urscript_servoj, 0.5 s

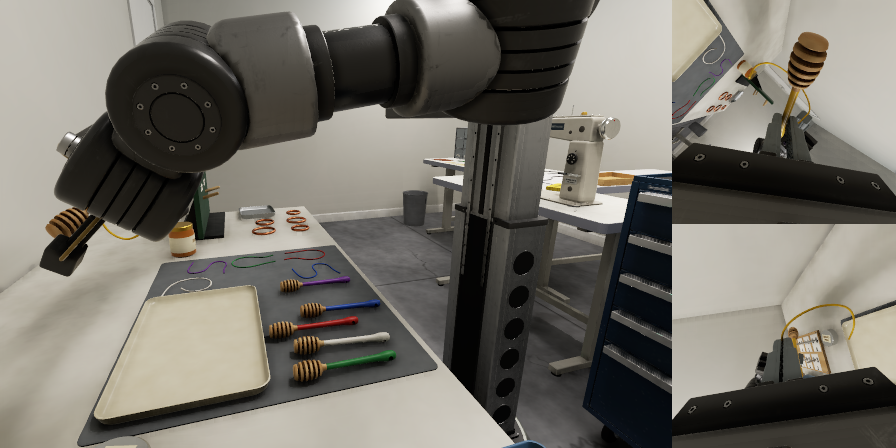R joints 69 0 -72 64 -26 -13 147, 693 188 300, 48 79 -39, -6 -41 -91, 2. L joints 61 42 -63 56 -44 54 158, 668 258 264, 26 -96 -14, 53 2 85, 9. Torso joints 836. Base. Camera 551 745 332, -28 -92 -28, -96 29 -1
servoj([1.2021, 0.0031, -1.2483, 1.1206, -0.4578, -0.2248, 2.5629]) # right
rq_move(251) # right
servoj([1.0651, 0.7380, -1.1002, 0.9762, -0.7657, 0.9345, 2.7572]) # left
rq_move(235) # left
set_torso([0.836])
set_base([0.000, 0.000, 0.0000])

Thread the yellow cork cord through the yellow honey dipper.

servoj([1.1577, 0.0108, -1.2944, 1.2328, -0.3758, -0.3341, 2.4843]) # right
rq_move(255) # right
rq_move(255) # left
set_base([0.000, 0.000, 0.0002])
